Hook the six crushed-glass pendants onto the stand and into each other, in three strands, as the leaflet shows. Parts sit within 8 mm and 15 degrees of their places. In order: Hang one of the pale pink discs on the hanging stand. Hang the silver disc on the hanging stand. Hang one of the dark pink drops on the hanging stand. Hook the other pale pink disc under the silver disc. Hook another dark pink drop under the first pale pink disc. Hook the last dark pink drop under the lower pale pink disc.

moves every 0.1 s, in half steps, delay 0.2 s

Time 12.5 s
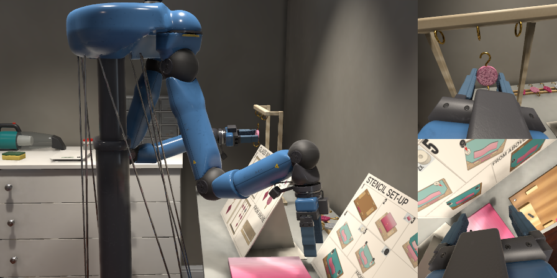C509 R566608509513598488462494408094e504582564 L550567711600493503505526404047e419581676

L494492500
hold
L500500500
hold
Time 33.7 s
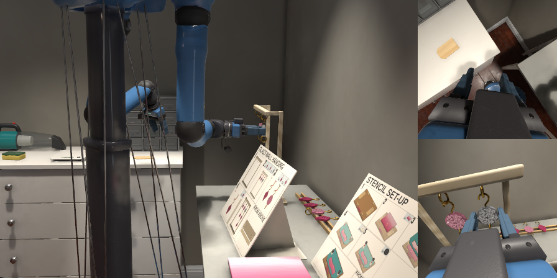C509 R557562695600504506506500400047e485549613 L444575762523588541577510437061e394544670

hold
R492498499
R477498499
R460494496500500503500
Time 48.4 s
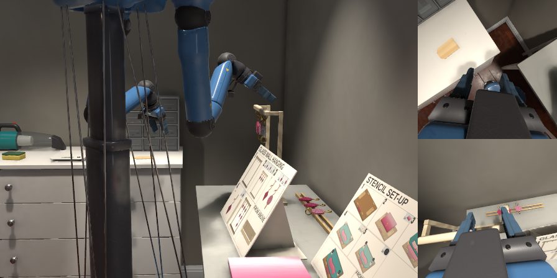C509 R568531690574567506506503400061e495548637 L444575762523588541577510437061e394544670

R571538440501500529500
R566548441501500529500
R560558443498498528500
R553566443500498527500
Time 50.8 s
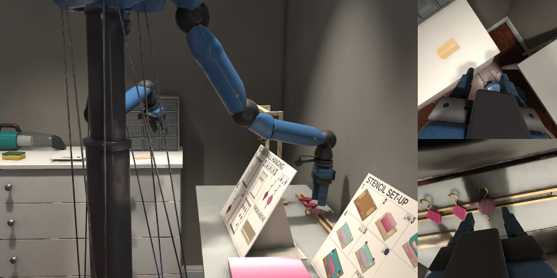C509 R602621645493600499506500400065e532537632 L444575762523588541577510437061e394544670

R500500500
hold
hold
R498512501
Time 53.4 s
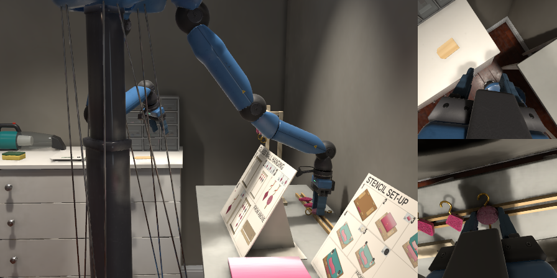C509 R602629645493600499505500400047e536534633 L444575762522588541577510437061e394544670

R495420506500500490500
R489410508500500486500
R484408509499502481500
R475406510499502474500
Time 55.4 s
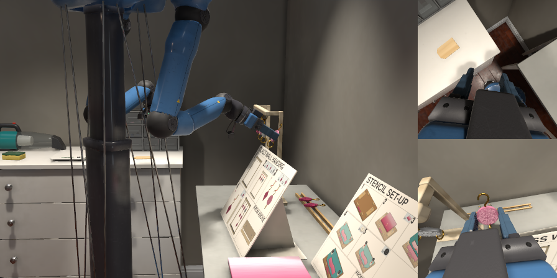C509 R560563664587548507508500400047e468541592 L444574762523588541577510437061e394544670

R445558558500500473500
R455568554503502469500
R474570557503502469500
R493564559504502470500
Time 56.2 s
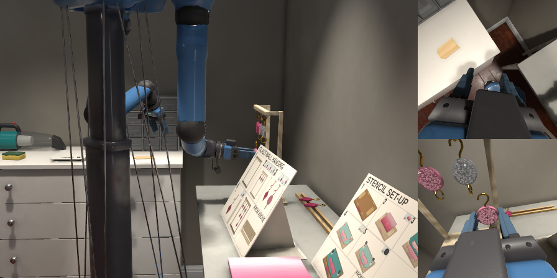C509 R549586689599509506506500400047e486548612 L444575762522588541577510437061e394544670

hold
R500500500
hold
hold
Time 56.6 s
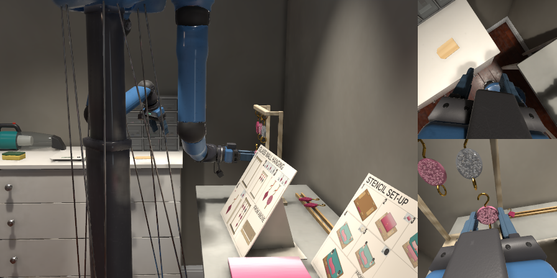C509 R549588690600507506506500400047e486549615 L444575762523588541577510437061e394544670

R504496502507500500500
R508492501517500500500
R511490502524500500500
R513488505528500502500
R515486504530500501500
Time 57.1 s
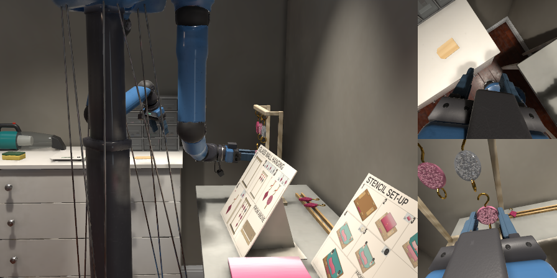C509 R551587691600507507506509401047e486549615 L444575762523588541577510437061e394544670

R516486506530500501500
R519486509526500502500
R519488513521500502500
R511496519510500500500
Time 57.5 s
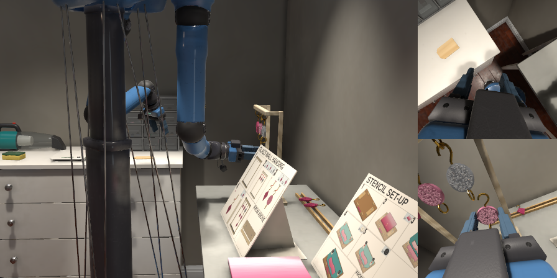C509 R554584692599507508506531405047e485549615 L444575762523588541577510437061e394544670

R505502524497500500500
R500504517489500498500
R499504506484500499500
R499506498483500500500
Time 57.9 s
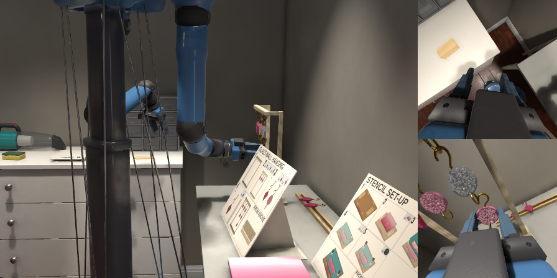C509 R556583696599507508505535406047e486549619 L444575762523588541577510437061e394544670

R500506497483500500500
R500504497483500500500
R499504496483500500500
R499504496484500499500
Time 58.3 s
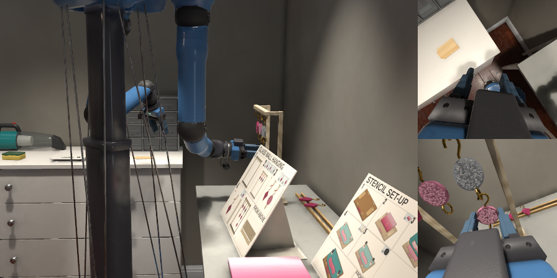C509 R556584696600507507506522403047e486549619 L444575762523588541577510437061e394544670

R499504496484500499500
R501502494484500499500
R501500494486500500500
R499500496488500501500
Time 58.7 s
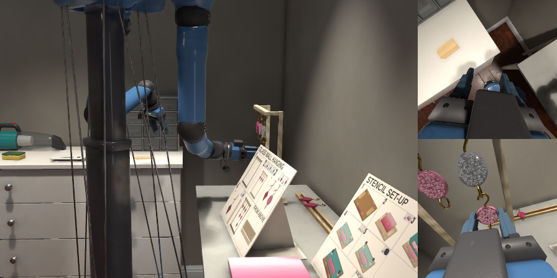C509 R556585695600507507506510401047e486549619 L444575762523588541577510437061e394544670

R499500496492502499500
R500500497494500499500
hold
hold
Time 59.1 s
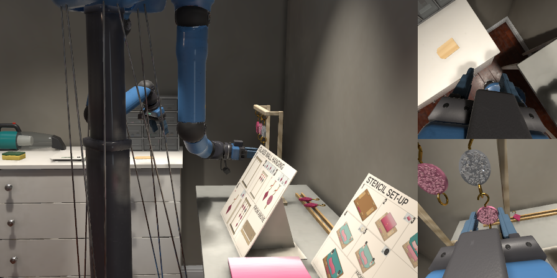C509 R556586694600507505505501400047e486549619 L444575762523588541577510437061e394544670

hold
R500500500500500500514
hold
hold
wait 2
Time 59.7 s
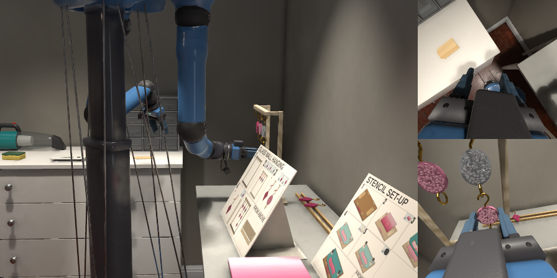C509 R557586694600507506506501400060e486549619 L444575762523588541577510437061e394544670

hold
R490498500
R474498498
R459492494
R443482489500500503500
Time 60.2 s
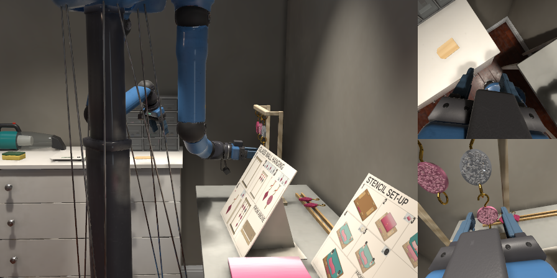C509 R555585694600507506506501400061e486549618 L444575762523588541577510437061e394544670

R450466471499502513500
R479446449497500524500
R503436434496498532500
R514436429497500537500
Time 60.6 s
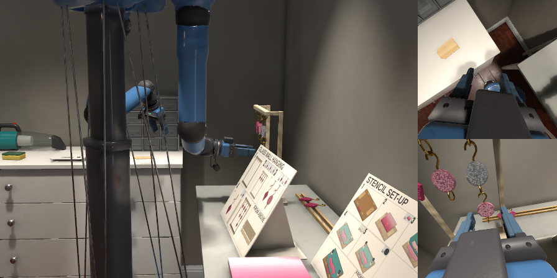C509 R545580690599514506505501400061e487548607 L444575762523588541577510437061e394544670

R523440428497502537500
R530448428497502537500
R534460430495502535497
R536478433497500534500
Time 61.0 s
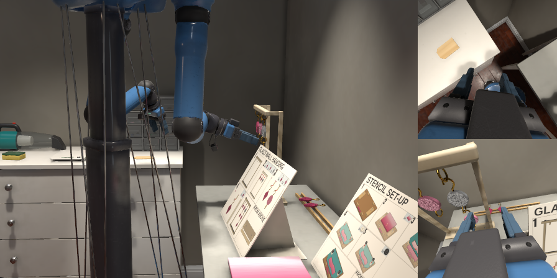C509 R549566674591542505506499400061e479543591 L444574762523588541577510437061e394544670

R539492438499502533500
R543508443500504532500
R548520449501502533500
R557532460501502536500
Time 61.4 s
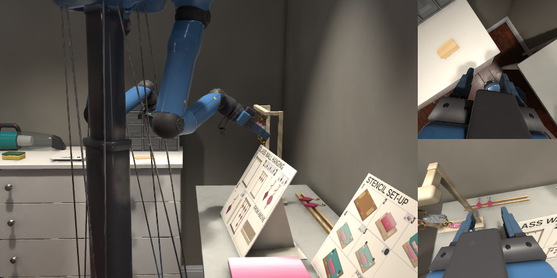C509 R557563659576564503505499400058e464542597 L444575762523588541577510437061e394544670

R565540474499502537500
R568548489499502537500
R570554499499502537500
R571562511498502536500
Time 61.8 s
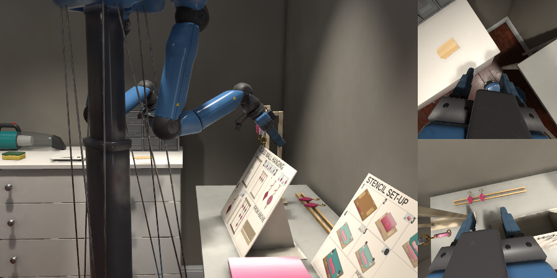C509 R571570652556583503504500400058e474548617 L444575762523588541577510437061e394544670

R569568518498502536500
R562574522499500533500
R556580524499498530500
R550586526500498527500
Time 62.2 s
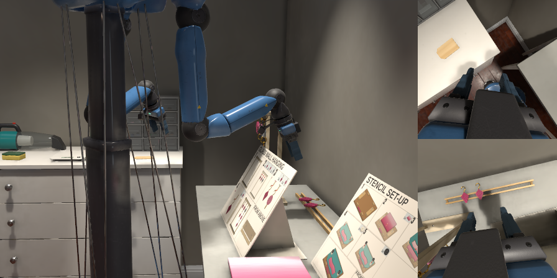C509 R586585655531595501503500400058e498548628 L444575762523588541577510437061e394544670

R544588525498500526500
R538590522498500521500
R531588520500498517500
R520574515501498512500
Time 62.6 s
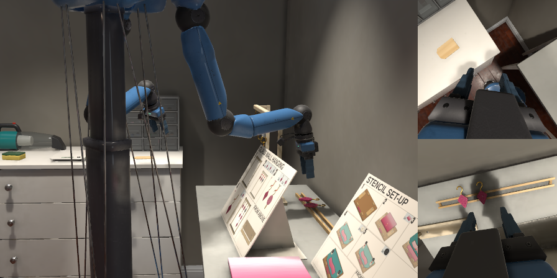C509 R597605661510599500504499400058e518543635 L444575762523588541577510437061e394544670

R512556511501498509500
R506536508
R502520503501500502500
R498508501
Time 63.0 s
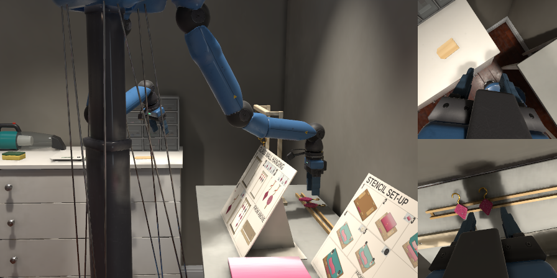C509 R602620664500600500506500400058e530537639 L444575762523588541577510437061e394544670

hold
hold
hold
R500514500
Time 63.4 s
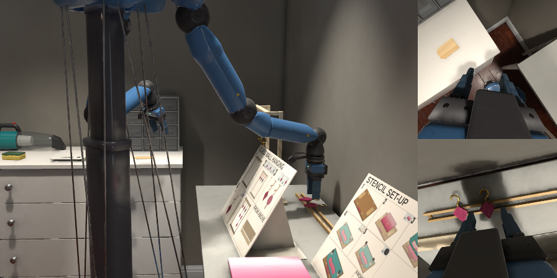C509 R602621664500600500505500400058e530537639 L444575762523588541577510437061e394544670

R500526500
R498528501500502500500
R498528501
R500524500
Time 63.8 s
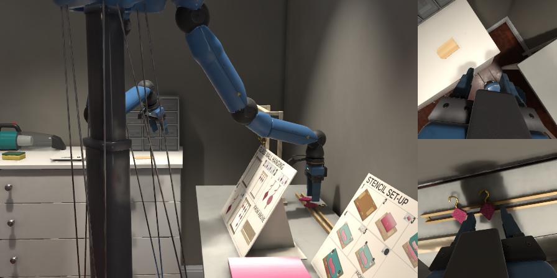C509 R601625664500600500505500400058e532535640 L444575762523588541577510437061e394544670

R500520500
R500514500
R500510500
hold
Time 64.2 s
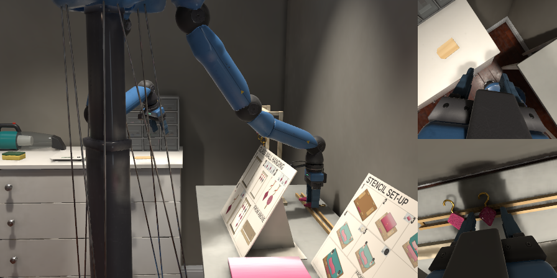C509 R602630664500600500505500400058e536533641 L444575762523588541577510437061e394544670

hold
R500500500500500500477
hold
R500498500
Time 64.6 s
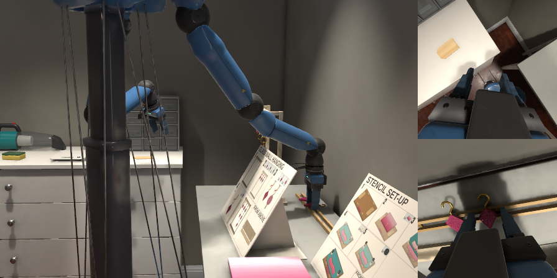C509 R601632664500600500505500400058e536532641 L444575762523588541577510437061e394544670

hold
hold
R500500500500500500493
hold
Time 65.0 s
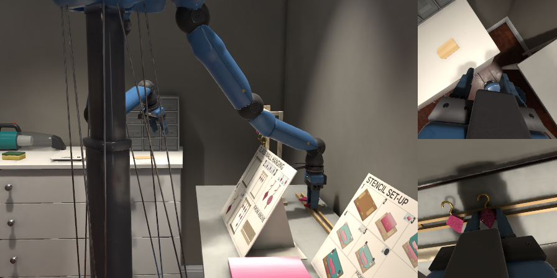C509 R601631664500600500505500400039e536532641 L444575762523588541577510437061e394544670

hold
R500482500
R500460500499500498500
R498440497499502496500
R495422493500502493500
R489412488501502487500
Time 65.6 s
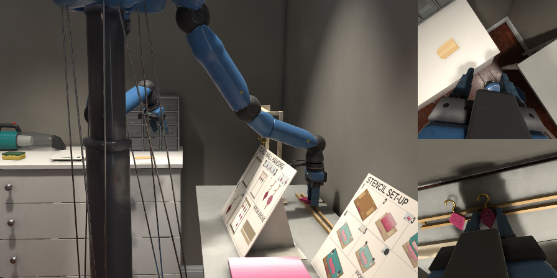C509 R602626664501600500504500400039e530537639 L444575762522588541577510437061e394544670

R483408483499504481500
R475404478500506476500
R469404477502506472500
R464408477501506470500
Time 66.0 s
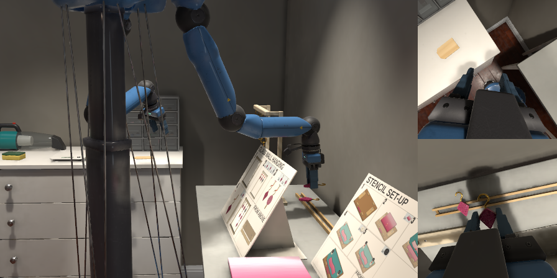C509 R599606661513599500502500400039e513545633 L444575762522588541577510437061e394544670

R458410476501504467500
R452414477503504466500
R449418480502504464500
R447428481502502464500
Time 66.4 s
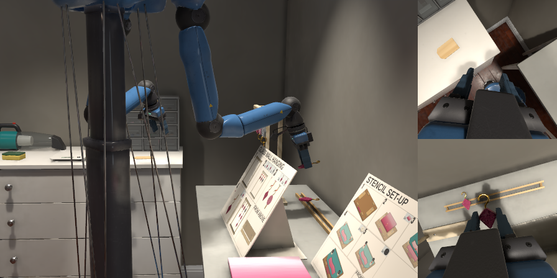C509 R590585656537593502499502400039e494549626 L444575762522588541577510437061e394544670

R445438485503502463500
R445444492502500462500
R447450501502500462500
R449458511503498463500
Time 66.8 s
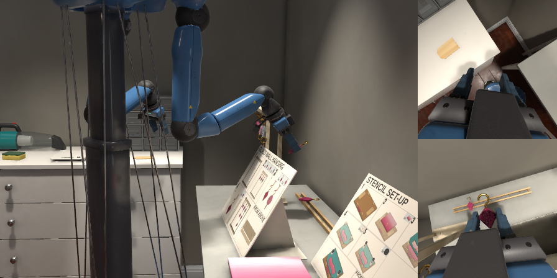C509 R579570652561580503498505400039e472548616 L444575762522588541577510437061e394544670

R453466521503496463500
R452480536505496465500
R450494555503496466500
R450510565501494470500
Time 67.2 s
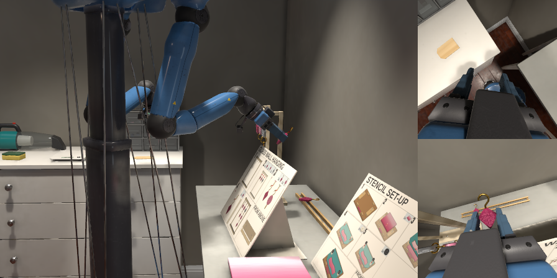C509 R567561655580560506501508400039e461542599 L444575762523588541577510437061e394544670

R447522567502496474500
R444532566501498477500
R441538569498498477500
R443540572497500478500
